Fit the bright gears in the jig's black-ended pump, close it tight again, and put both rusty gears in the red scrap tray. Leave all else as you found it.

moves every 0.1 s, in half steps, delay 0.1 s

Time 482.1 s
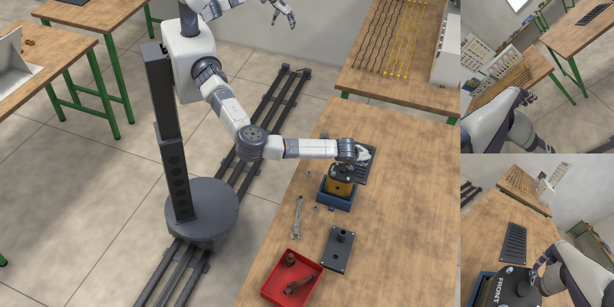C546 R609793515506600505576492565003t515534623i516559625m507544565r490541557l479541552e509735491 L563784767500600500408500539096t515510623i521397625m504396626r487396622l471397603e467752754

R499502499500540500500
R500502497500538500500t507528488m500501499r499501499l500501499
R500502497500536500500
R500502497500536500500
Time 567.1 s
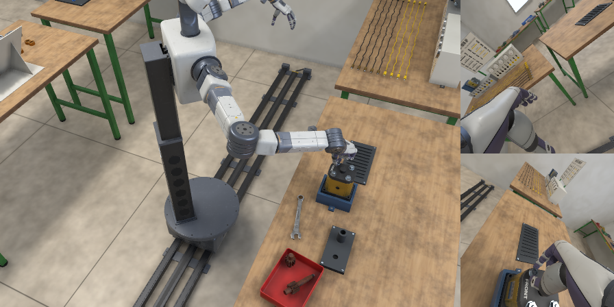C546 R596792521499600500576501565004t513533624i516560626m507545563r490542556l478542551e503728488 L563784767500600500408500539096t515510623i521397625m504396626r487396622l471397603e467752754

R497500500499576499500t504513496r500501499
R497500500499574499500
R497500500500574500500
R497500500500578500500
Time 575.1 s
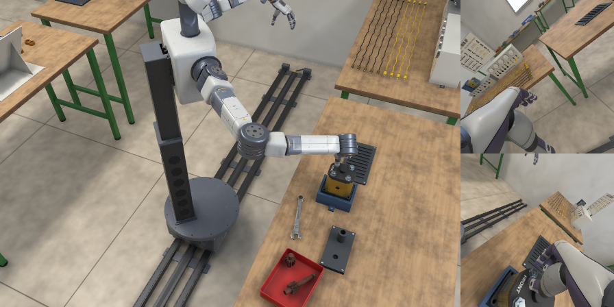C546 R596792521500600500526500597009t515530624i515564626m506544574r490540566l479539560e512733492 L563784767500600500408500539096t515510623i521397625m504396626r487396622l471397603e467752754

R499498501500458500500t500504500i501496500
R497500500499478501500t500502499i500497499
Rt501507498i501493498m500500498r500500498l500500498
R500500500t502513496i502488496m500500497r500500497l501500497
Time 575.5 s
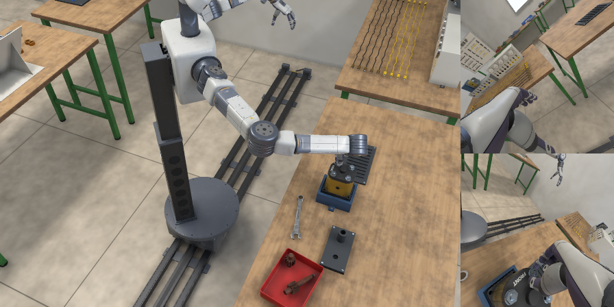C546 R596792521500600501500499600006t515531624i515560625m506544574r490540566l479539560e520736497 L563784767500600500408500539096t515510623i521397625m504396626r487396622l471397603e467752754

Rt501513496i502487495m500500497r500500497
Rt501514496i502487495m500500497r500500497l501501497
Rm500500497r500500497
R499500499500502500500m500500497r500500497l500500498
R500500500500512500500m500500497r500500497l500500498
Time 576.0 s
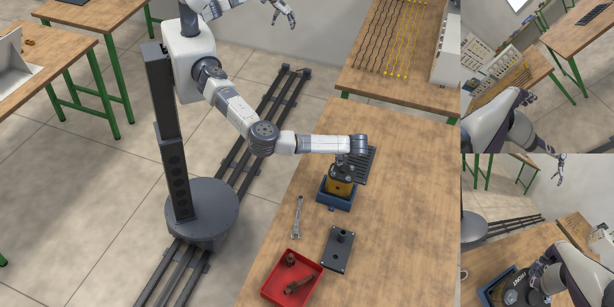C546 R596792521500600500500500600004t515532624i516559625m506544570r490540561l479540555e520736497 L563784767500600500408500539096t515510623i521397625m504396626r487396622l471397603e467752754

R500500500500536500500
R499500499500562500500m500500497r500501497l500501498
R499498499500588500500
R499500499500604500500t503514496m500500497l500501498
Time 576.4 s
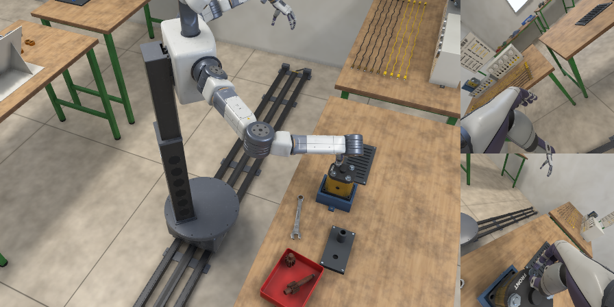C546 R596792521500600500522500598004t514532624i516559625m506544566r491540558l479540553e515734493 L563784767500600500408500539096t515510623i521397625m504396626r487396622l471397603e467752754

R499500499500600500500i502487496r499501499
R499498499500588497500
R499500499500578497500
R499500499500576500500t504512496m500501499r500502499l500501499
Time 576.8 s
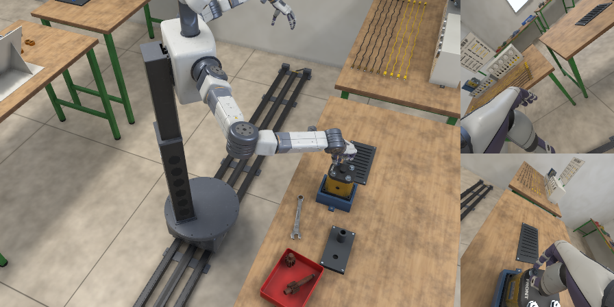C546 R596792521499600500577501564004t514533624i516560625m506544564r490541557l478541551e502728488 L563784767500600500408500539096t515510623i521397625m504396626r487396622l471397603e467752754

R499500499500574500500
R499500501500574500500
R499500501499574499500
R499500501500582500500
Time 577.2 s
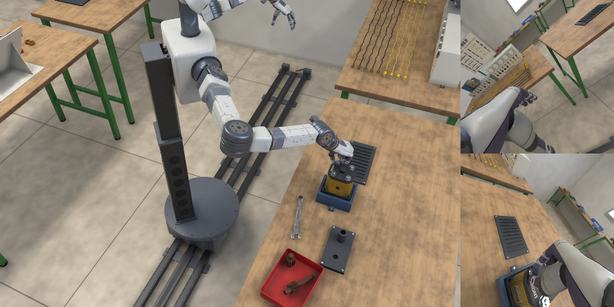C546 R596792521500600500598500519004t515534624i515560626m506545563r490543556l478542550e498725487 L563784767500600500408500539096t515510623i521397625m504396626r487396622l471397603e467752754

R497500500499590501500
R499500501499600501500
R499500501497610500500
R499500501497624500500
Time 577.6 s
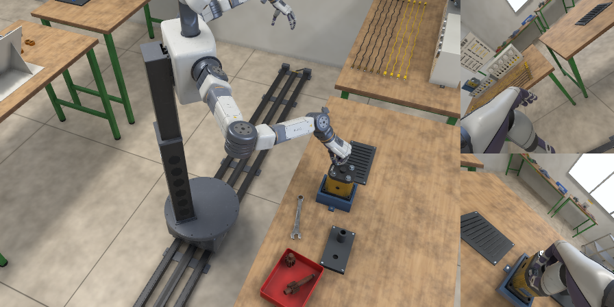C546 R596792521500600501592501461004t515534624i515561626m506545563r490543556l478542550e502728488 L563784767500600500408500539096t515510623i521397625m504396626r487396622l471397603e467752754

R499500501499628501500e597550549
R499500501499628501500
R500500503499628501500
R500500503497608503500t501507498i501491497
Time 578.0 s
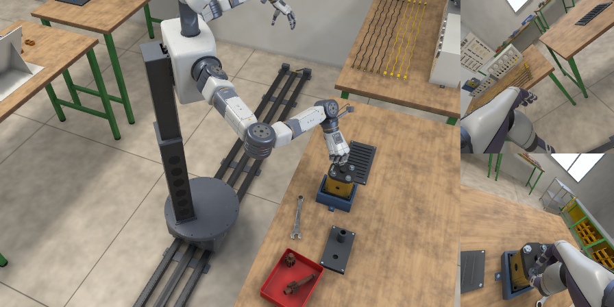C546 R596792521501600501532501405004t516533624i516560626m506545563r490543556l478542550e519737496 L563784767500600500408500539096t515510623i521397625m504396626r487396622l471397603e467752754

Rt500502500i500499500
R499500501500498503500t501499500i500502500
R497500500500446500500t501497500i500504500
R497500500500412500500t501496500i500503500
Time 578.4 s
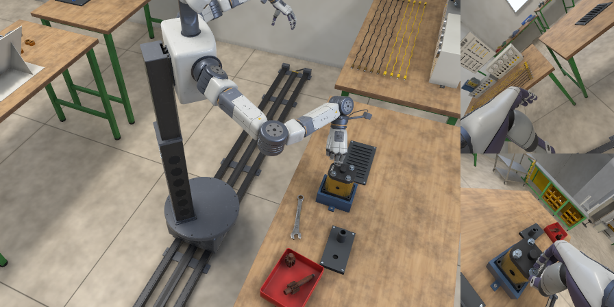C546 R596793521500600500489500401006t515532624i515562626m506545563r490543556l478542550e528742503 L563784767500600500408500539096t515510623i521397625m504396626r487396622l471397603e467752754

R499500499500390500500t500497500
R499500499500380500500i500502500m500500502r500499502l500499501
R500500500500372500500m500499503r500498502l500498502
R500498500500376500500t499499500m500500504r500499504l500499503
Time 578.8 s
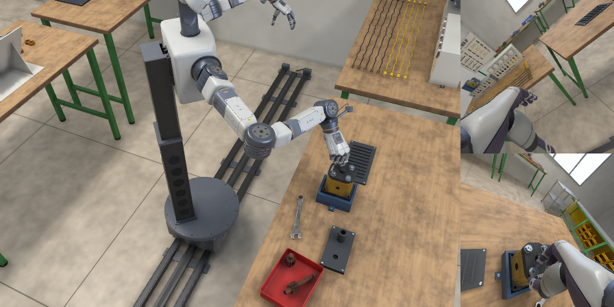C546 R596793521500600500555500416011t516529624i515565626m506545563r490543556l478542551e515735493 L563784767500600500408500539096t515510623i521397625m504396626r487396622l471397603e467752754

R500498500500386500500m500499507r500499503l501498504
R499498499501396499500r500499506l501499505e443466479
R501500499501408499500m500501504r500499505
R503498497503418497500m500500502r500499504l500500503
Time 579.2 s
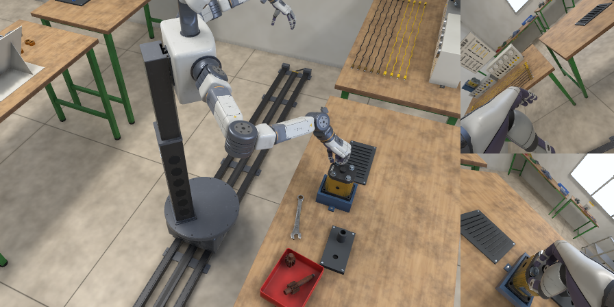C546 R595793521499600499598501480012t515528624i515567626m507544570r490541561l478539556e501726487 L563784767500600500408500539096t515510623i521397625m504396626r487396622l471397603e467752754

R503500497501424499500m500500502r500500502
R502498496501428499500l500500502
R501498499501428499500m500500502r500500501l501500501
R503498500501426499500
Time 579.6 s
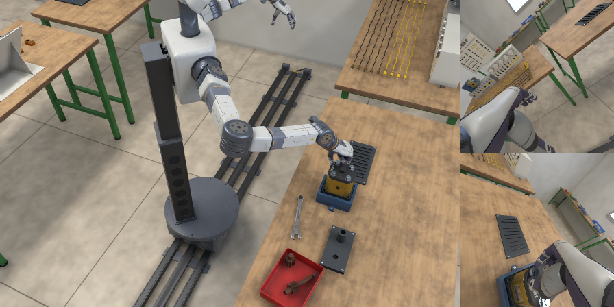C546 R596793521499600499594501533012t515528624i515567626m507544573r490540565l478539559e498725487 L563784767500600500408500539096t515510623i521397625m504396626r487396622l471397603e467752754

R503500500500424500500
R501502501500412500500
R501502501500400500500
R501500501500400500500t500504501i500494500
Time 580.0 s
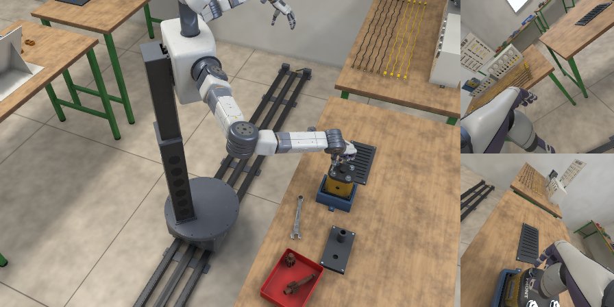C546 R596793521500600499565501576012t515528624i515567626m507544574r490540566l479539559e504729489 L563784767500600500408500539096t515510623i521397625m504396626r487396622l471397603e467752754

R501500501500410500500e575534537
R501500501500432500500t500504500i500493499
R500498500499456501500i500497499
R497500500499478501500t500508498i501493498m500500499r500500499
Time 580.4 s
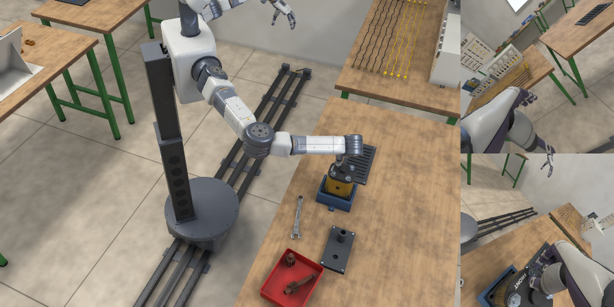C546 R596792521501600501510499599007t515531625i515561626m507544574r490540566l479539559e517735495 L563784767500600500408500539096t515510623i521397625m504396626r487396622l471397603e467752754

R497500500499496501500t501513496i502488496m500500497r500500497l500500497
R499500499500518500500t501515495i503485495
R499500499500546500500t501515495m500500497r500500497
R499500499500574500500i502486495m500500497r500500497l501501498
